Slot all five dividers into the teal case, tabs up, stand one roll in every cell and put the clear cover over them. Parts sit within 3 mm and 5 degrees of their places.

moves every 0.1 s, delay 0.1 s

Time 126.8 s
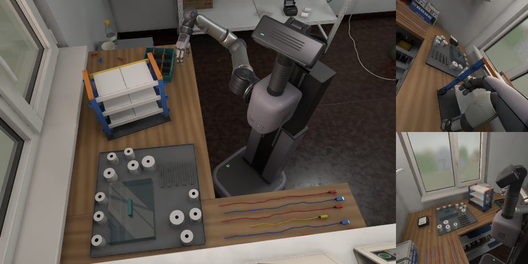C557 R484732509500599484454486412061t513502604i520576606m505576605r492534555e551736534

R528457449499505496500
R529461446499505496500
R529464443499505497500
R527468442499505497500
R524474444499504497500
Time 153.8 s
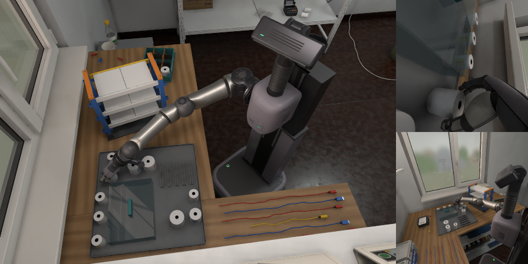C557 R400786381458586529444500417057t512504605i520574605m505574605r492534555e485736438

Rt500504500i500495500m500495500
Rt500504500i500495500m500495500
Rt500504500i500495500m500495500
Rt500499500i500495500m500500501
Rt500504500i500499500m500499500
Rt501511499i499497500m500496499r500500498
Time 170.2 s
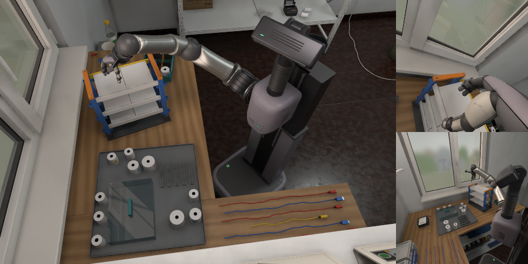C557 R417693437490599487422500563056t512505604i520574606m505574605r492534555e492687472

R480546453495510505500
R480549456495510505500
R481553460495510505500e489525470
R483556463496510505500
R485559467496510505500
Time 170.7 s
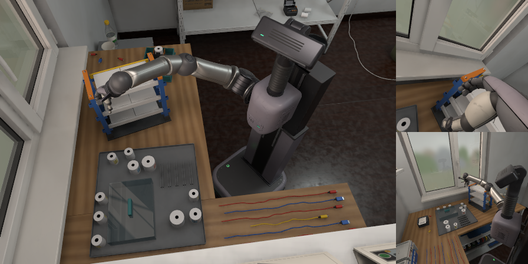C557 R408714418481597482432500573056t512505604i520574606m505574605r492534555e487694458

R486561470496510505500
R488563474496509505500
R490565478496509505500
R492567482496509506500
R494568486497510506500e496537483
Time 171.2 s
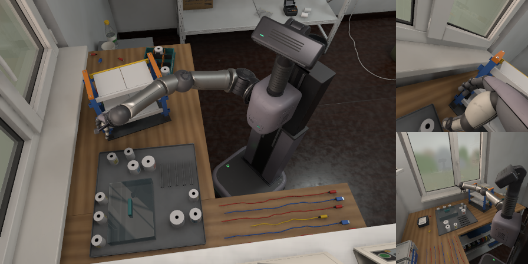C557 R401740406472594480443500582056t512505604i520574606m505574605r492534555e484706447

R496568489497509506500
R497568492497509505500
R499562495498508504500
R501553497498507504500
R502539498
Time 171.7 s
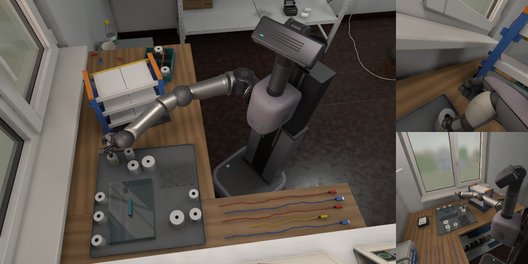C557 R399769402463591481455500589056t512505604i520574606m505574605r492534555e484721440

R502526500
R501515500
R501506500
hold
hold
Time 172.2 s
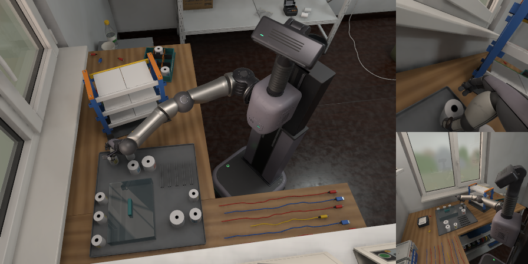C557 R399778402461590481457500590056t512505604i520574606m505574605r492534555e485727437

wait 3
R502499501
hold
hold
R502498501
hold
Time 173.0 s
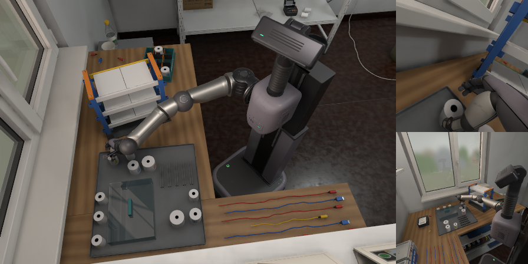C557 R399778402461590481457500590056t512505604i520574606m505574605r492534555e484727438

hold
R501499500m500499500
R501503500t500503500
R501508500t500508500i499497500m500496499r500500499
R501514501t500502500i500499500m500499500r500500501
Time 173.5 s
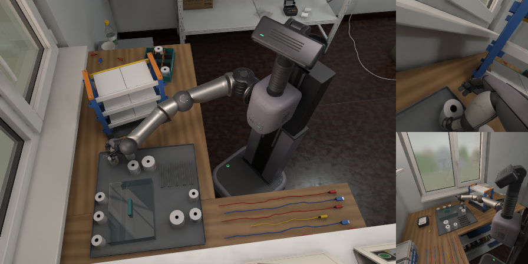C557 R399779403461590481457500590054t513506605i520574606m505573605r492534555e484727438

R501517501t500508500i500495500m500495500r500500499
R501515501t500497500i500499500m500501500r500500501
R502510501m500501500
R501504500
Ri500501500
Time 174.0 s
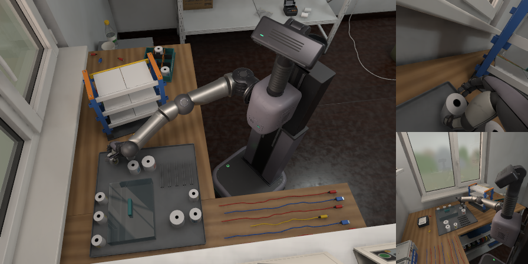C557 R399785403461590481457500590050t512508605i520571606m505571605r492534556e485731437

hold
hold
hold
R502499500t500505500i500496500m500495500
R502500500
Rt500505500i500496500m500495500
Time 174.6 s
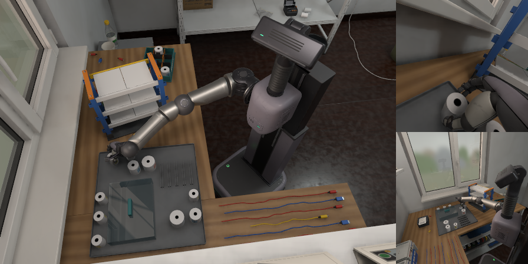C557 R399785403461590481457500590048t512509605i520569606m505569605r492534556e485731436

Rt500504500i500495500m500495500
Rt500504500i500495500m500495500
Rt500504500i500495500m500495500
Rt500499500i500494500m500499500
Rt500503500i500498500m500499500
Rt501510499i500496499m500496499r500500498
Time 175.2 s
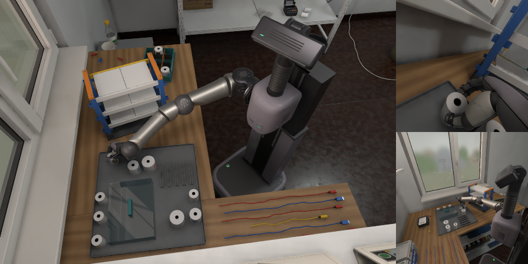C557 R399786403461590481457500590037t513513605i520563606m505563605r492534556e485731436

Rt501518497i499494499m500493498
Rt501518496i499492498m500492497r500500497
R501497500t501519496i499490498m500490497
R501488500i499489498r500500498
R501476500i499490498r500500498
R502459500r500500498
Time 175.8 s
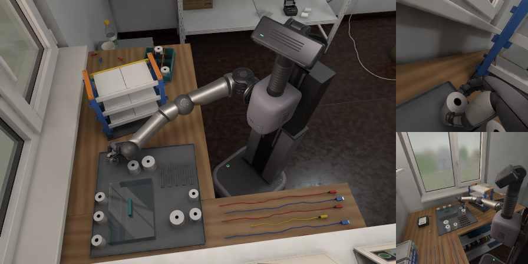C557 R399785403461590481457500590034t512515605i520562605m506562605r492534552e485731437

R502445500e495474511
R502435500500501500500r500500498
R502431501
R502429503500502500500
R504429505t502518496r500501498
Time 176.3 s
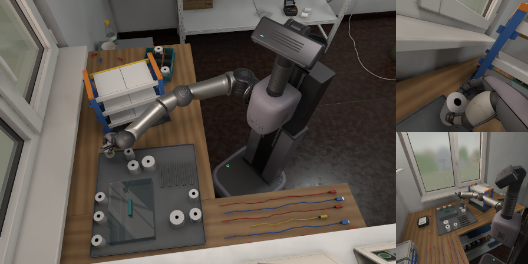C557 R399764403461590481458500591034t512515605i520562605m506562605r492534549e484720440

R506429508500502500500
R508430512500502500500
R510431516500503500500
R512432520500503500500r500501499e505471513
R515434524500503500500
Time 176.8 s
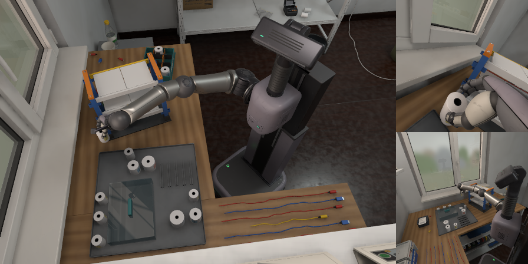C557 R401735407460590483460500592034t513515605i520562605m506562605r492535548e486706441

R516437528500503500500
R518440532
R520442536500503500500
R521445540500503500500
R522449544500503500500
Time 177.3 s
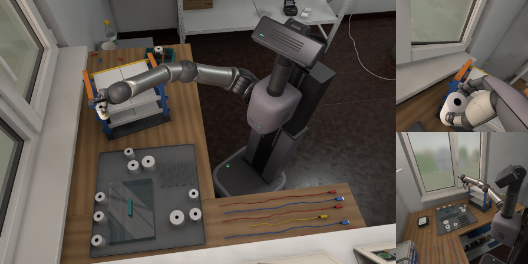C557 R407709419460590484464500593034t513515605i520562605m506562605r492536547e488694451

R522453547500503500500
R523456551500503500500
R523461554501503500500e515481543
R523465557501503500500e519480544
R522470559500503500500e519485545
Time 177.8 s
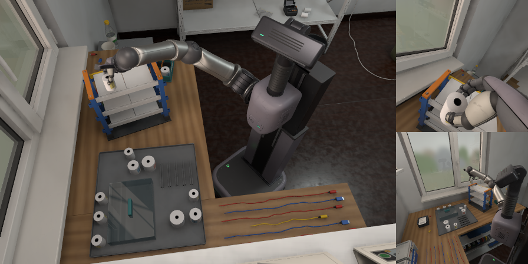C557 R416689439459590486468500595034t513515605i520562605m506562605r492536547e493684467

R521475561500503500500e517492545
R520480563500503500500e515500545
R519484565500503500500e514505544
R517488566500504500500e513509542
R516491567e510514540
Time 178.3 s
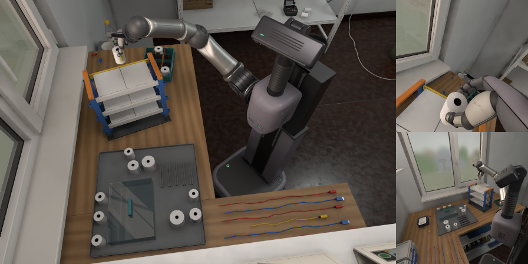C557 R424679465458590488472500596034t513515605i520562605m506562605r492536547e500681486

R514495567500504500500e509518537
R512498568e508520535
R510502568501504500500e505524531
R509505568e501528528
R507510567501503500500e498532525
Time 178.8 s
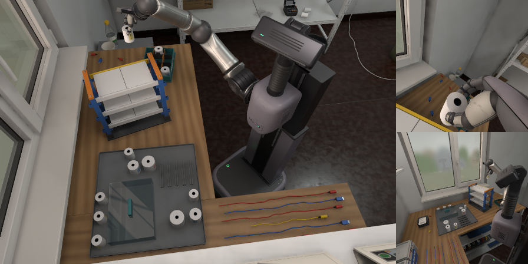C557 R429677494457590489476500597034t513515605i520562605m506562605r492536547e504688502

R505514567500504500500e497532521
R503518566500504500500e497532518
R501522565500504500500e498531515
R500527562e497532513
R499531560501503500500e497532511
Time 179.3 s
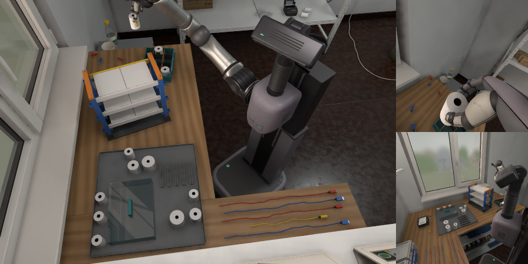C557 R430683523457590491481501598034t513515605i520562605m506562605r492536547e503702511

R498536558501503500500e498533510
R497540556501504500500
R496544553501504500500
R496547549
R495551544500503500500
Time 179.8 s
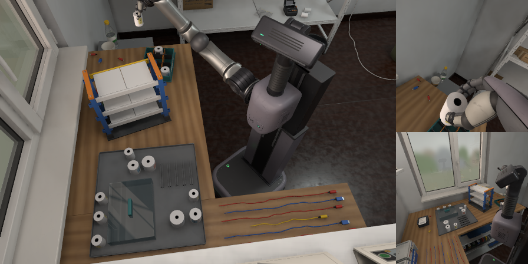C557 R429699548457590493485500599034t513515605i520562605m506562605r492536547e503715515

R495554540500503500500
R495558536500503500500
R495560532501503500500e511527510
R496562527500503500500e515524511
R497563523500503500500e518522511
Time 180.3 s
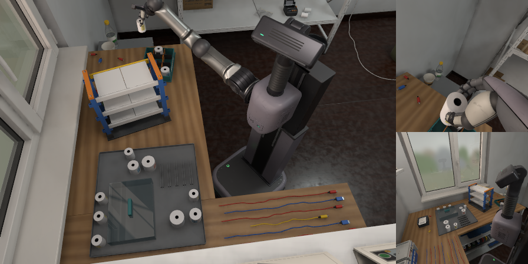C557 R426722565457590495489500599034t513515605i520562605m506562605r492536547e505727519

R498564519500503501500e518522510
R499566515500503501500
R499567510500503500500
R500566506500502500500
R500558502500502500500t503519496m499491498
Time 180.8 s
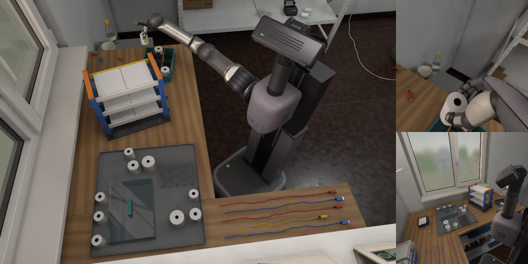C557 R425750573456590497493500600034t513515605i520562605m506562605r492536547e512736523

R501547500
R501533499
R501521499e503501502
R501511499
hold
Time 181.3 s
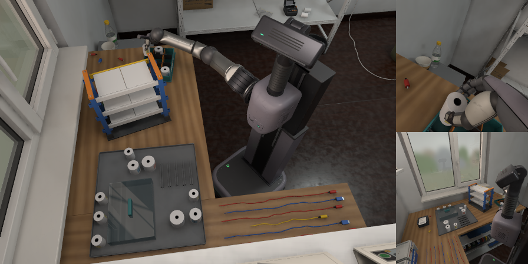C557 R425769574456590498495500600034t514515605i520562605m505562605r492536547e516741524

hold
Rt500519496m500492498
hold
hold
hold
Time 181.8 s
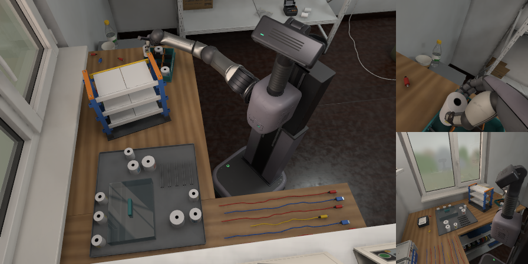C557 R425770574456590498495500600034t513515605i520562605m505562605r492536547e516741524

hold
R500498497
hold
R500499498
hold
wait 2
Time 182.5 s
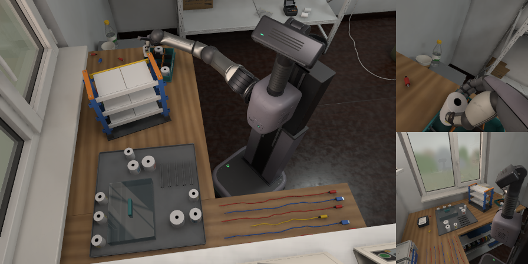C557 R425770574456590498495500600034t513515605i520562605m505562605r492536547e516741524

hold
R500499499501500498500
R499500500
R499501500
R500502499500500499500
R501504499
R501505499
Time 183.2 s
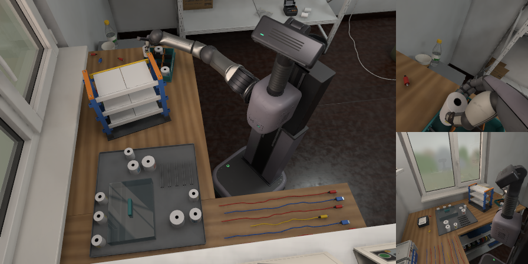C557 R424771574458591498495500600034t513515605i520562605m505562605r492536547e515740524

R501506499
R501506499
R502506499
R502506499
R501506498
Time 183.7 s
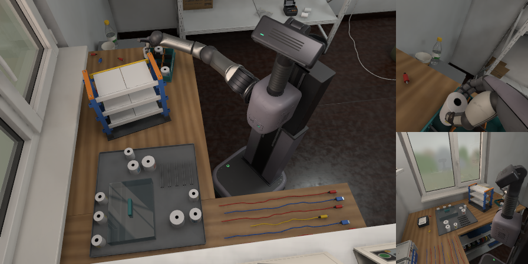C557 R425774574458591498495500600034t513515605i520562605m505562605r492536547e515741524

R501506498
R501507499t500519496m501492498
R501506499
R501506499
R501506499
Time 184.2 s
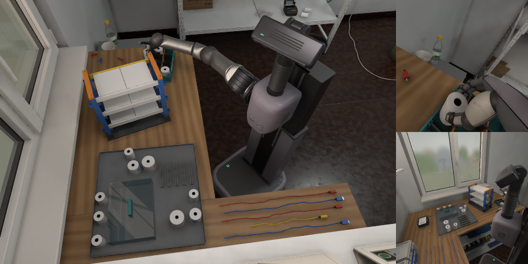C557 R425777574458591498495500600034t512515605i520562605m506562606r492536547e516741524

R501506499
R501506499
R501506499
R501507499
R501506499
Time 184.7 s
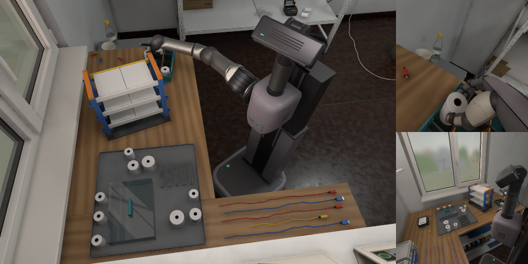C557 R425780574458591498495500600034t512515605i520562605m506562606r492536547e516742524

R501506499
R501506498t503519496m499491497
R501506498
R500506499
R500506499
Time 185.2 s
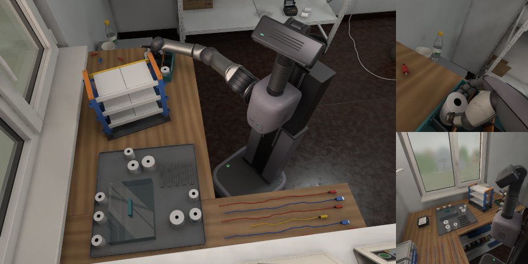C557 R425783574458591498495500600034t513515605i520562605m505562605r492536547e516743524

R500506499
hold
R501501499
hold
hold
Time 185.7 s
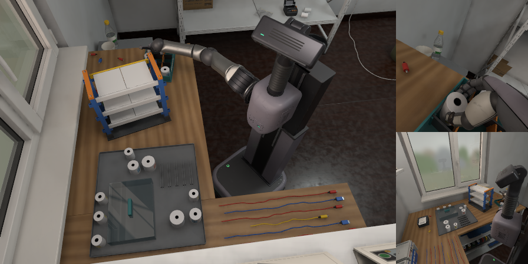C557 R425785574458591498495500600034t513515605i520562605m505562605r492536547e516743524

Rt500510498i499495499m500496499
R501499499t499500500i500500501m500500501
Rt500499500i500502500m500502500
Rt500498500i500503500m500503500
Rt500497500i500504500m500504500
Rt500495500i500505500m500505500r500499502
Rt500497500r500499504
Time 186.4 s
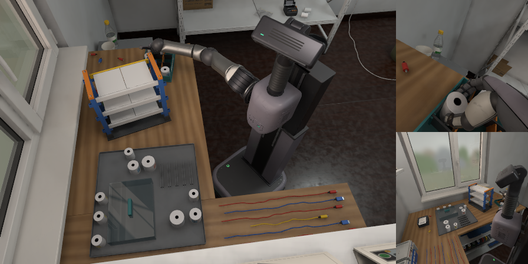C557 R425786574458591498495500600041t513512605i520565606m505565606r492536547e516743524

R500497499r500499504
R500489499t499501500r500499505
R500478498r500499505
R500462495500499500500
R500449489500498500500e501495502
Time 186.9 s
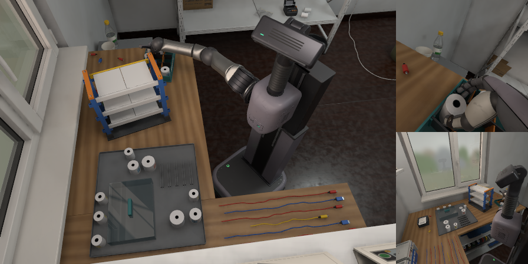C557 R425783574458591498495500600047t513509605i520569606m505569606r492534553e516742524

R499441480500497500500r500500501
R499439472500496500500
R498440466501495500500
R498441462501494500500
R497442460500493500500
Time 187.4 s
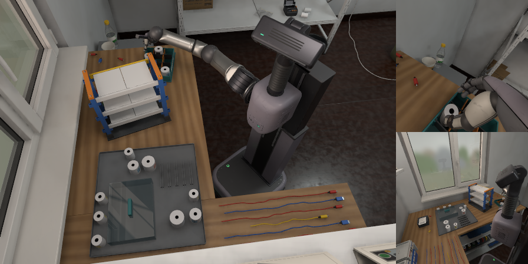C557 R424760566459591496491500600046t512510605i520569606m505569606r492534555e516740525

R497444459500493500500
R497445458500493500500
R497445458500493500500
R498445458500493500500
R498445458500493500500
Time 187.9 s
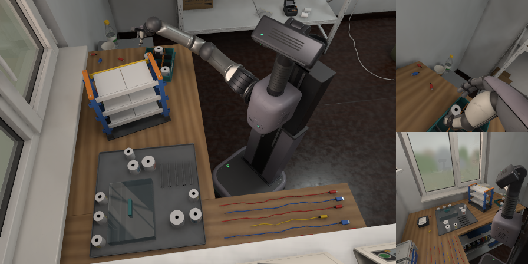C557 R423737549459591492481500598046t512510605i520569606m505569606r492534555e512734524

R498445458500493500500
R497445458500493500500
R497446459500493500500
R498448460500493500500
R498454465500494500500
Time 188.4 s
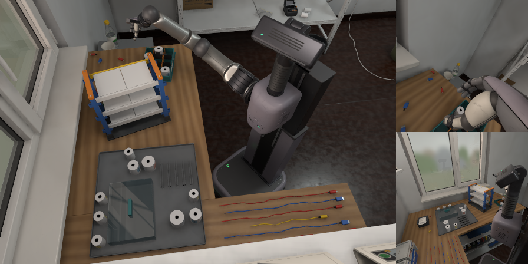C557 R422714532460591488471500596046t512510605i520569606m505569606r492534555e504724518

R499461471500495500500
R499472479
R500482485500498500500
R500490492
hold
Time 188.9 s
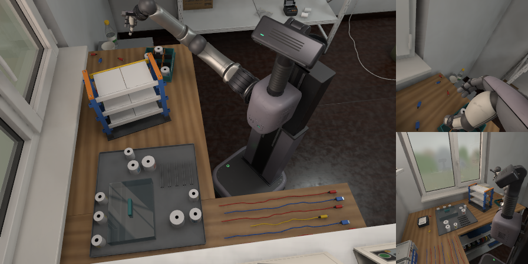C557 R421699521461591485465500594046t512510605i520569606m505569606r492534555e499714512

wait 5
R501500499
hold
hold
hold
hold
B499500505
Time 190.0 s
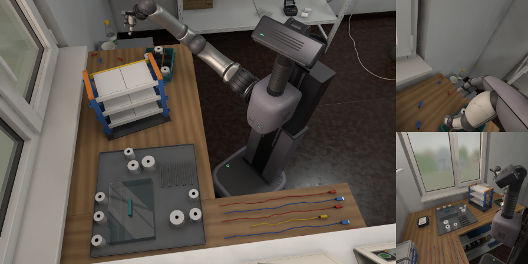C557 R421698520461591485464500593046t512510605i520569606m505569606r492534555e499713512

B497500514
R501499499 B494500524
B492499533
B491499541
B489500549
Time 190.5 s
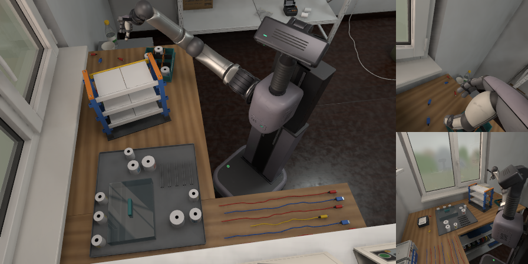C557 R417698508462591482457500590046t512510605i520569606m505569606r492534555e496713507

B487500557
B486499564
B485499569
B484499574
B483498577
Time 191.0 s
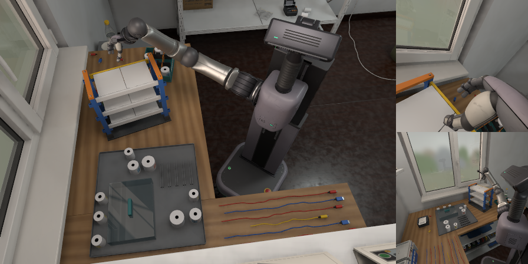C557 R412698472468591474437500578046t512510605i520569606m505569606r492534555e490713490

B482498579
B482499580
B482499580
B483499578
B484499576
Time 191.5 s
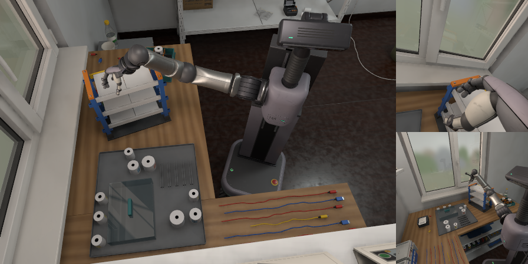C557 R419698425477591465417500555046t512510605i520569606m505569606r492534555e487713466

B484499572
B485499567
B486499561
B488499554
B490499546
